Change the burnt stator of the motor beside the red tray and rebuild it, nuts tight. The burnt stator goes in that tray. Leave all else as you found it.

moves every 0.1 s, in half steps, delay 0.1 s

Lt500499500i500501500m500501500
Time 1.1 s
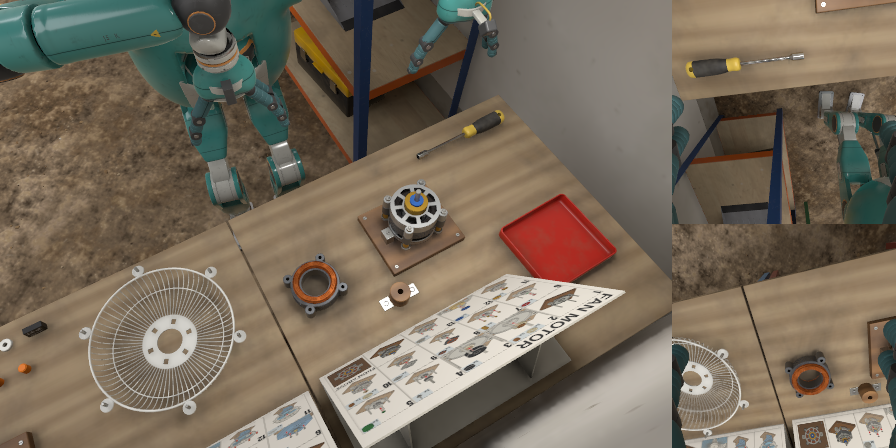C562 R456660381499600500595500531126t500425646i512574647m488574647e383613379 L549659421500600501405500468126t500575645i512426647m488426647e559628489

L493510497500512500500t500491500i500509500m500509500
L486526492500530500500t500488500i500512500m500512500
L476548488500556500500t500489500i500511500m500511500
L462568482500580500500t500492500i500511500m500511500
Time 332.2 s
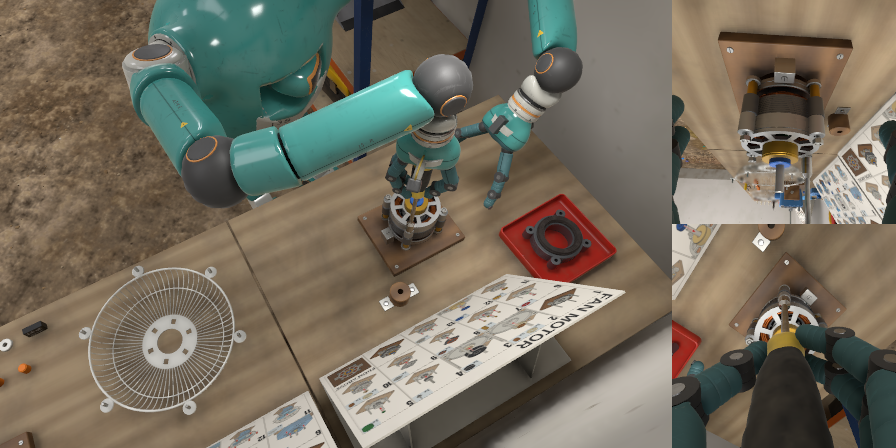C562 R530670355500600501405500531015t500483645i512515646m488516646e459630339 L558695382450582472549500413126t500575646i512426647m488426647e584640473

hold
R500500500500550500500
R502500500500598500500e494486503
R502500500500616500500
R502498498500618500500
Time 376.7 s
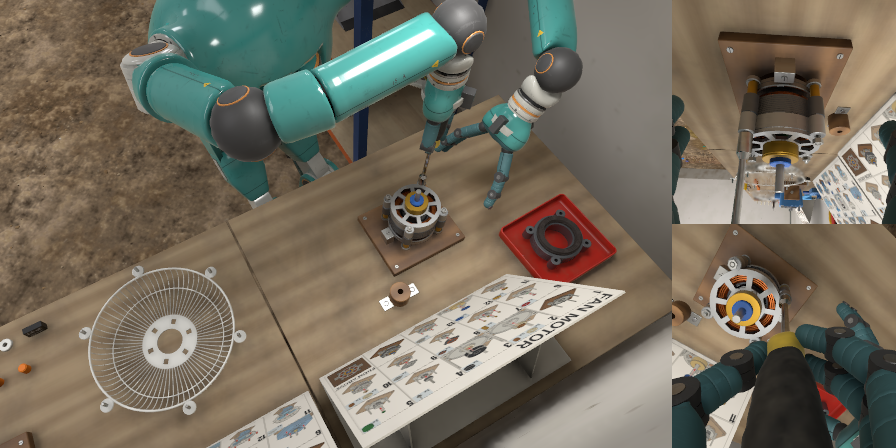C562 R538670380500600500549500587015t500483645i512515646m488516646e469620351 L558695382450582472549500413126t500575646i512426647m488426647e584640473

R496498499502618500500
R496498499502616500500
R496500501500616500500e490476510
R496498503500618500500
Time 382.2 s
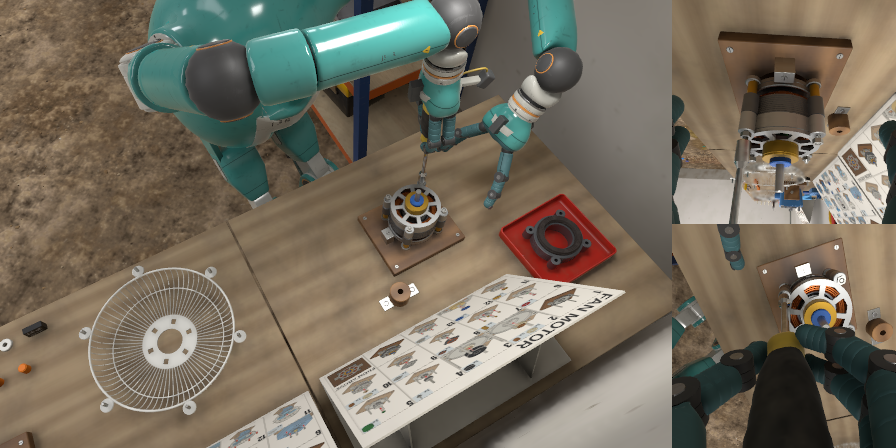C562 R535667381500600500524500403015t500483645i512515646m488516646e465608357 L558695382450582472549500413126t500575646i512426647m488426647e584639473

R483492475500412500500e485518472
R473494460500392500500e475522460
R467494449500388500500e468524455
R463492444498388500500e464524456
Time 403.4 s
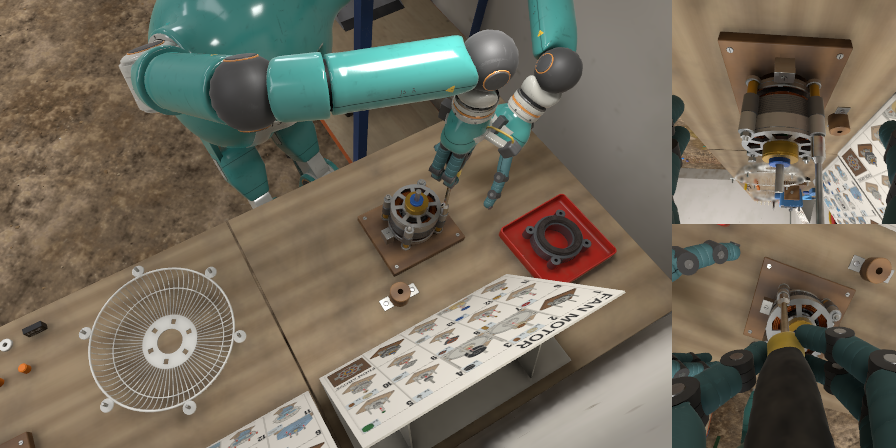C562 R545670365500600500428500431015t500484645i512515646m488516646e470614357 L558695382450582472549500413126t500575646i512426647m488426647e584639473

R500484502500516500500
R498488498500454500500
R497496494500406500500e503510491
R497500492500384502500
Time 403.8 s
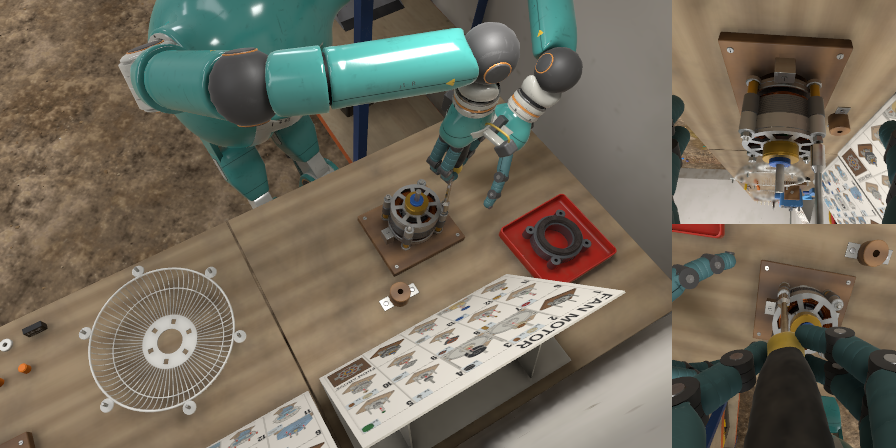C562 R545667365500600500431500428015t500484645i512515646m488516646e470612358 L558695383450582472549500413126t500575646i512426647m488426647e584639473

R499498494500380500500
R501500494500380500500e500516490
R501500494498380500500
R501500496498380500500
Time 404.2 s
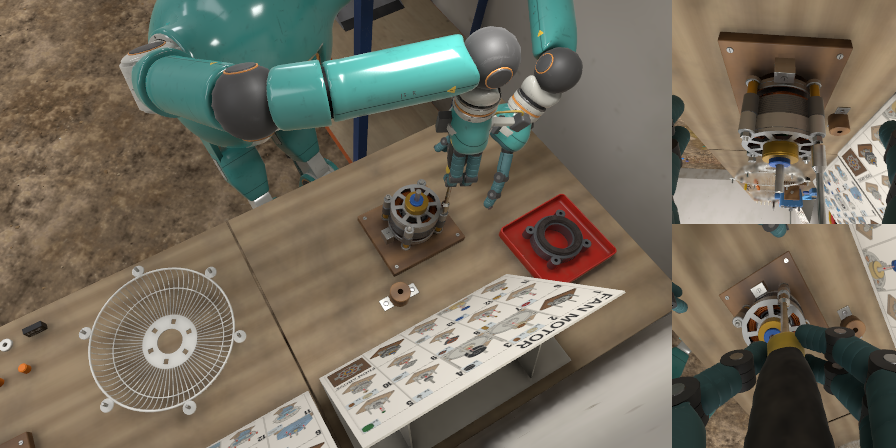C562 R545667364500600500512500401015t500484645i512515646m488516646e471616355 L558695382450582472549500413126t500575646i512426647m488426647e584639473

R504500497500380500500e505518493
R506500497500380500500
R506500497500380500500
R506500497500380500500e506512499
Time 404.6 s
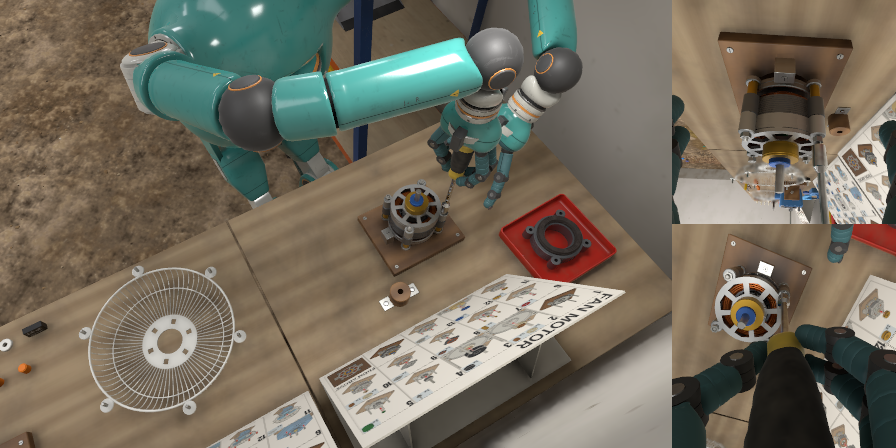C562 R545667363500600500585500448015t500484645i512515646m488516646e472620354 L558695382450582472549500413126t500575646i512426647m488426647e584640473

R506500499500380500500
R504498501500380498500
R505500503500378500500e504512499
R505500503498378500500
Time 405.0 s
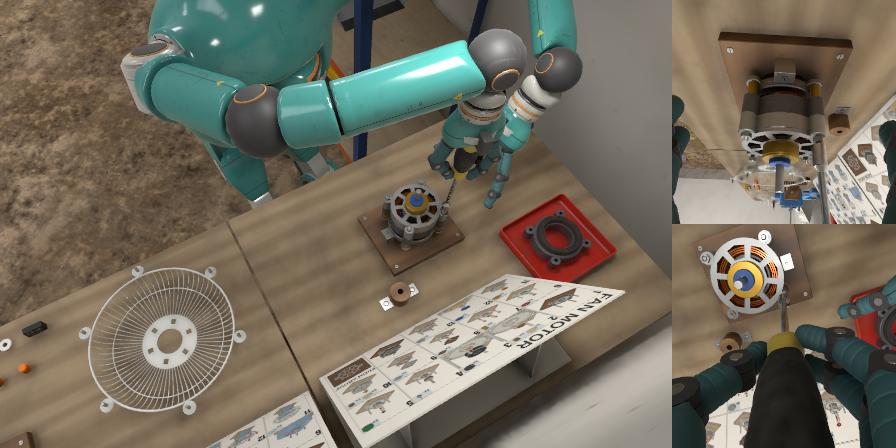C562 R546667363500600500594500534015t500484645i512515646m488516646e474623353 L558695383450582472549500413126t500575646i512426647m488426647e584640473

R505498505498380500500
R503500504500382500500e504510499
R501500504500380500500
R499498506500378500500
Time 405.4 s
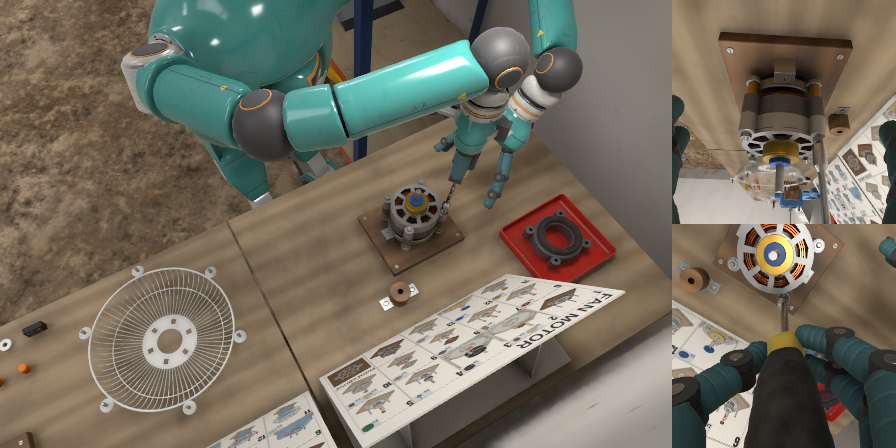C562 R547667364500600500532500595015t500484645i512515646m488516646e475626354 L558695382450582472549500413126t500575646i512426647m488426647e584639473

R499500506500380500500e500508498
R499500506500380498500
R497498505498382498500
R496500503498400500500
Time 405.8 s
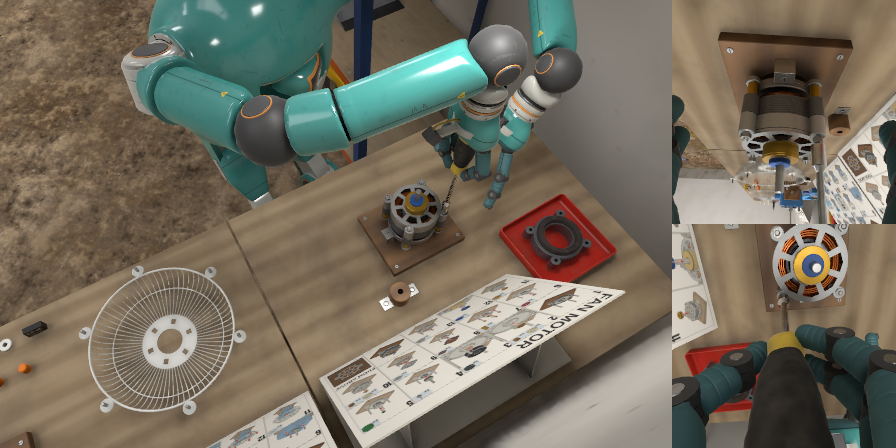C562 R547667365501600500446500584015t500484645i512515646m488516646e476628353 L558695382450582472549500413126t500575646i512426647m488426647e584639473

R496500503500422500500e500500498
R498500502500446500500
R500498500500466500500
R500500500500482500500
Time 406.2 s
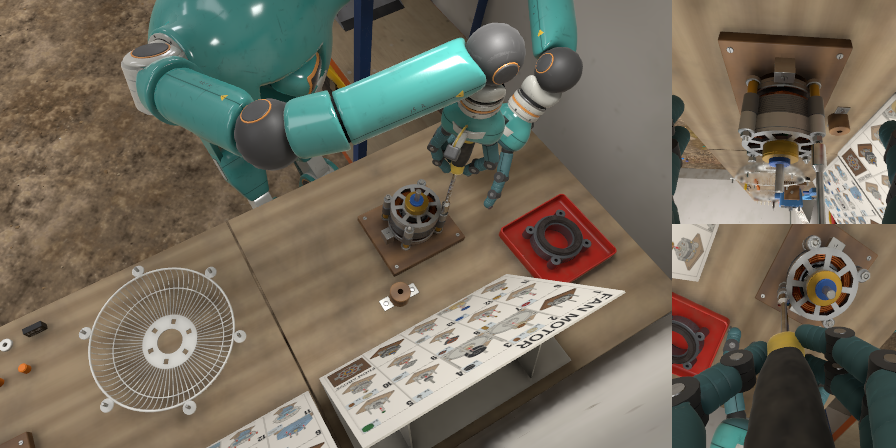C562 R547667365500600500411500546015t500484645i512515646m488516646e475628352 L558695382450582472549500413126t500575646i512426647m488426647e584639473

R500500500500494500500
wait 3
R500502500
R500506500
R500508498
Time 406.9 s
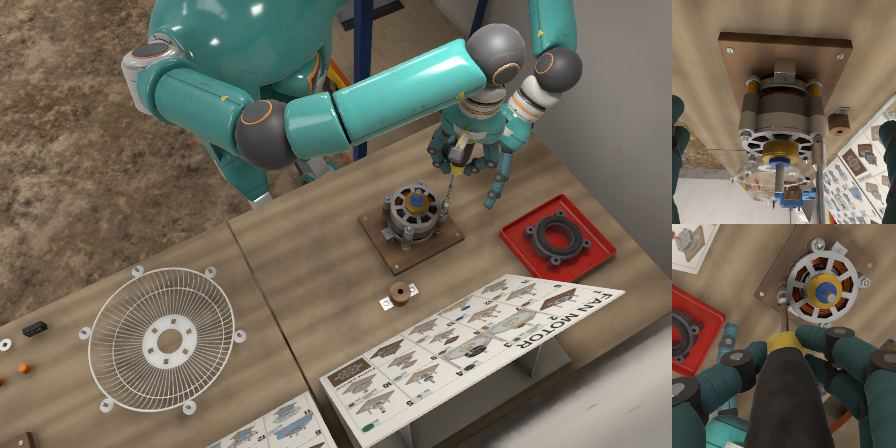C562 R547668365500600500409500541015t500484645i512515646m488516646e476629352 L558695382450582472549500413126t500575646i512426647m488426647e584639473

R500508498
R500506500
hold
hold
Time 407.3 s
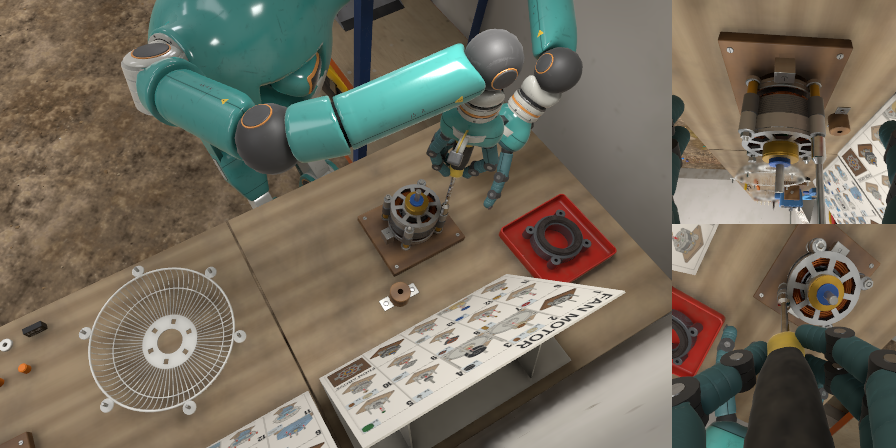C562 R547669365500600500409500541015t500484645i512515646m488516646e475630352 L558695382450582472549500413126t500575646i512426647m488426647e584639473

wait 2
R502500500500548500500
R504500497500598500500e499490504
R504500497500616500500
R503498495500618500500
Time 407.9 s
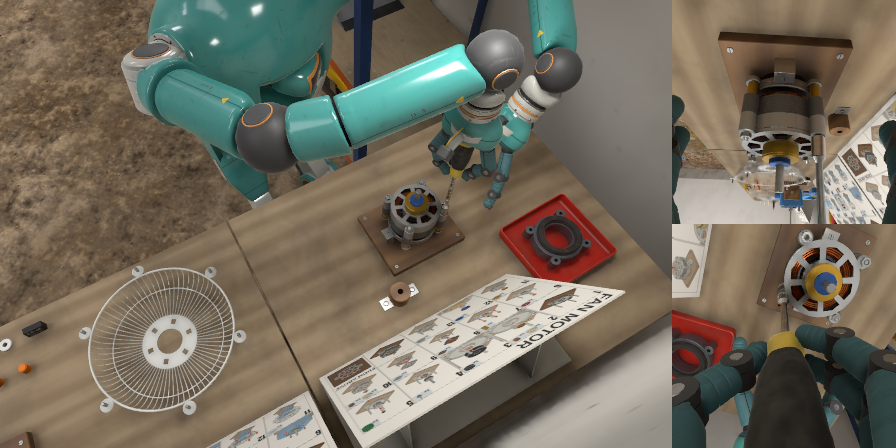C562 R547670365500600500429500570015t500484645i512515646m488516646e476629352 L558695382450582472549500413126t500575646i512426647m488426647e584639473

R503498495502618500500e496490503
R501500494502618500500
R499500494500618500500
R499500496500620500500e494490501
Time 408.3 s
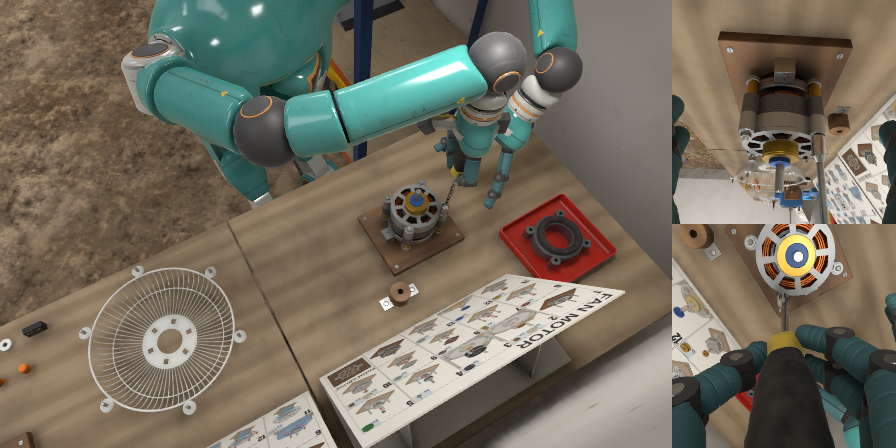C562 R547670364500600500519500598015t500484645i512515646m488516646e475627353 L558695382450582472549500413126t500575646i512426647m488426647e584639473

R497498496500618500500
R495498495502618500500e492484499
R495498497502618500500
R496500499500620500500
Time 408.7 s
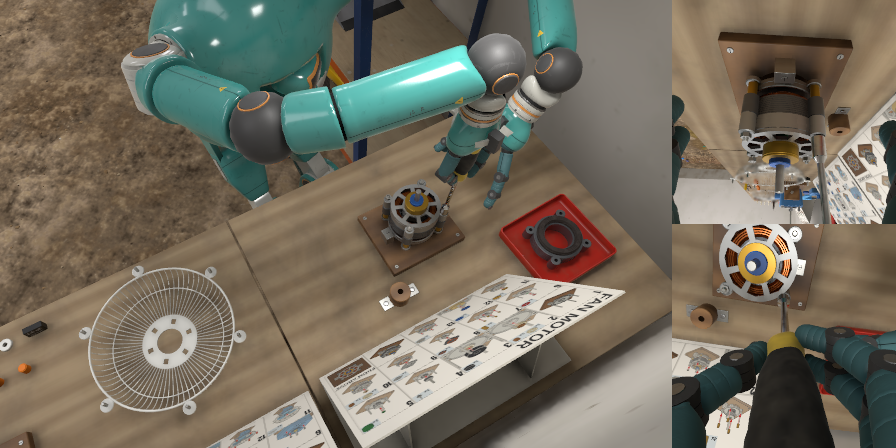C562 R547670363500600500582500557015t500484645i512515646m488516646e474625353 L558695382450582472549500413126t500575646i512426647m488426647e584640473

R494500499500620500500e496486501
R494500499502618500500
R494500501502618500500e492480503
R494498503500618500500
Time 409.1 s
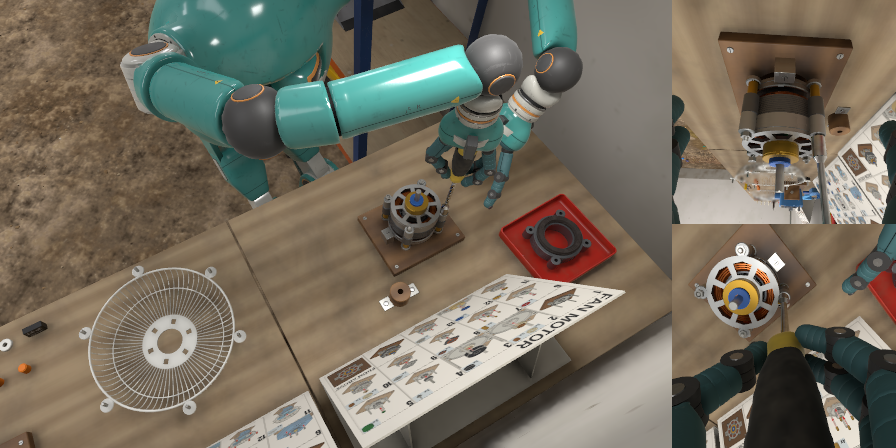C562 R546670363500600500596500472015t500484645i512515646m488516646e472623353 L558695383450582472549500413126t500575646i512426647m488426647e584639473

R497498505500618500500
R497500505502618500500
R497500505502620500500e495482507
R499498506500618500500
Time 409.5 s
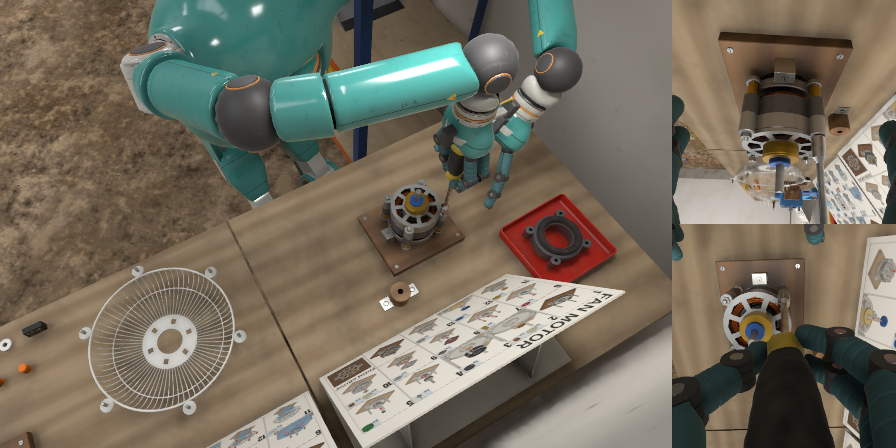C562 R545670364500600500529500404015t500484645i512515646m488516646e471618354 L558695382450582472549500413126t500575646i512426647m488426647e584640473

R499498506500618502500e499480514
R501500506502618500500
R501500506502620500500e499480514
R503498506500610500500
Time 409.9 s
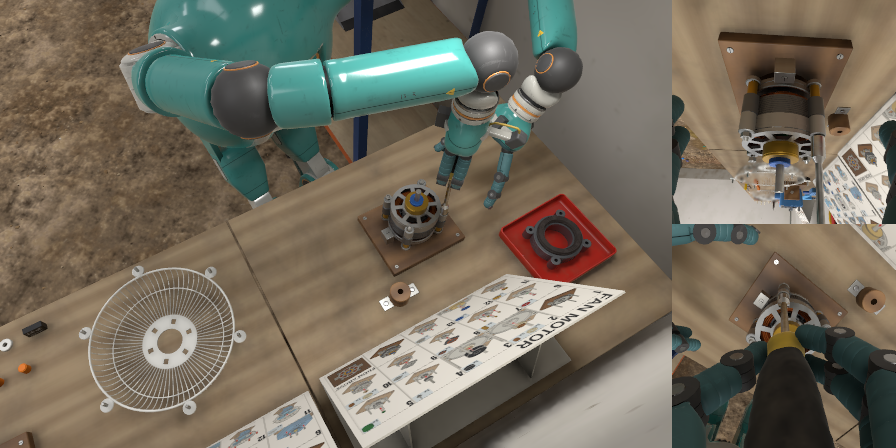C562 R545670365500600500454500411015t500484645i512515646m488516646e470615356 L558695383450582472549500413126t500575646i512426647m488426647e584639473

R503490504500568502500
R500484500500516500500
R498488498500454500500
R495494495500406500500e500510490
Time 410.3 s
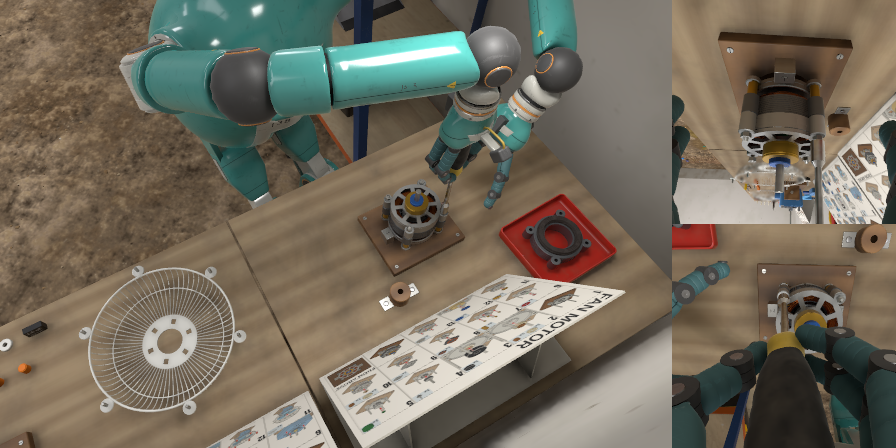C562 R545668365500600500417500445015t500484645i512515646m488516646e470612358 L558695383450582472549500413126t500575646i512426647m488426647e584640473

R497500494500384500500
R499500494500380500500
R501500494500380500500e504518489
R501500494500380500500
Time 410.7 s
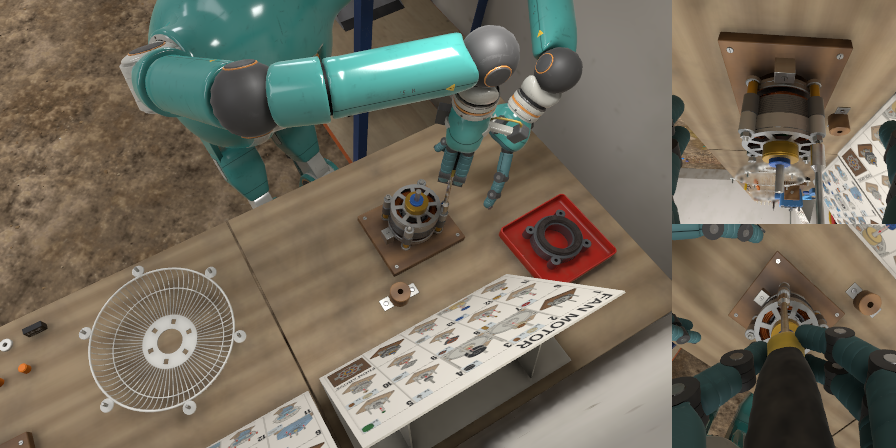C562 R544668364500600500491500400015t500484645i512515646m488516646e471617355 L558695382450582472549500413126t500575646i512426647m488426647e584640473

R501500496498380500500
R503500495498380500500e505516495
R506498497500380500500
R506500499500380500500e506512499
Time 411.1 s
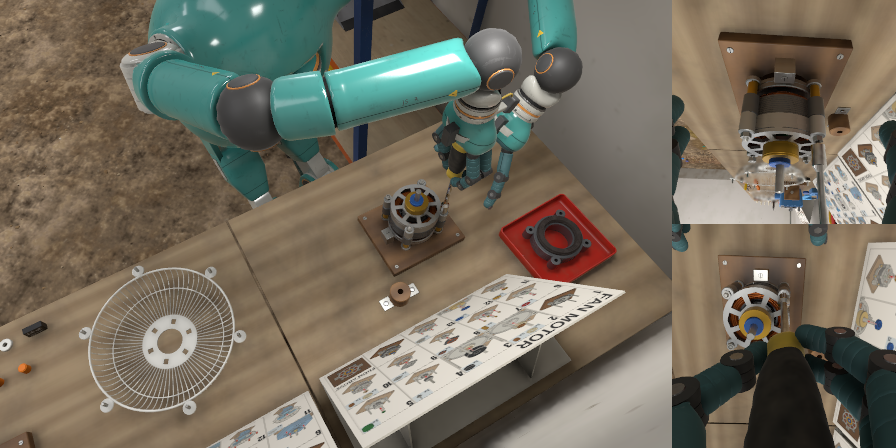C562 R545668363500600500564500423015t500484645i512515646m488516646e472620354 L558695382450582472549500413126t500575646i512426647m488426647e584639473

R506502497500380500500
R506498499500380498500
R504500501500380500500e506514499
R505500503498380500500
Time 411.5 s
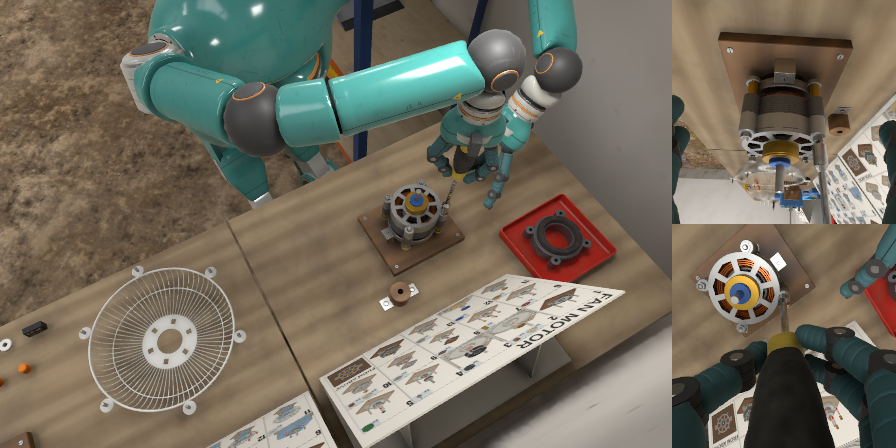C562 R546668363500600500600500502015t500484645i512515646m488516646e473623353 L558695383450582472549500413126t500575646i512426647m488426647e584639473

R505498503498380500500e507508503
R505498503500380500500i500482492
R503500506500380500500
R501502506500380500500e500510498
